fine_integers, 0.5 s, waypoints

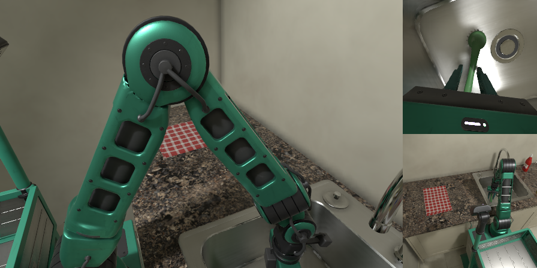R 681 -183 752, 0 0 -100, -42 -91 0, 44. Camera 396 -430 1444, 30 81 -51, 92 -38 -5
68136,-18315,75208,-30650,6748,-7,4391

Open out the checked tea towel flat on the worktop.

67974,-18763,92980,-30658,6821,25,4547
